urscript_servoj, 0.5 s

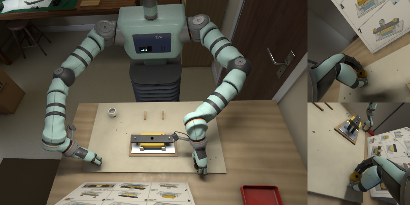R joints 78 51 -64 49 140 -79 -42, 646 -251 908, 0 0 -100, 34 94 0, 32, tips 13 17 104, 20 62 105, 5 62 105. L joints 90 47 -84 76 79 -78 101, 667 185 908, 0 0 -100, -94 -33 0, 29, tips 13 -20 104, 20 -62 105, 6 -62 105. Torso joints 222. Base. Camera 907 63 1683, -59 -7 -81, -2 100 -7
servoj([1.3685, 0.8823, -1.1144, 0.8511, 2.4448, -1.3826, -0.7331]) # right
rq_move(154) # right
set_thumb([0.013, 0.017, 0.104]) # right
set_index([0.020, 0.062, 0.105]) # right
set_middle([0.005, 0.062, 0.105]) # right
servoj([1.5649, 0.8158, -1.4597, 1.3274, 1.3704, -1.3597, 1.7632]) # left
rq_move(163) # left
set_thumb([0.013, -0.020, 0.104]) # left
set_index([0.020, -0.062, 0.105]) # left
set_middle([0.006, -0.062, 0.105]) # left
set_torso([0.222])
set_base([0.000, 0.000, 0.0000])

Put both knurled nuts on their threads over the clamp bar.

rq_move(180) # right
set_thumb([0.013, 0.019, 0.104]) # right
set_index([0.020, 0.059, 0.105]) # right
set_middle([0.005, 0.055, 0.105]) # right
rq_move(228) # left
set_thumb([0.013, -0.022, 0.104]) # left
set_index([0.020, -0.055, 0.105]) # left
set_middle([0.006, -0.054, 0.105]) # left
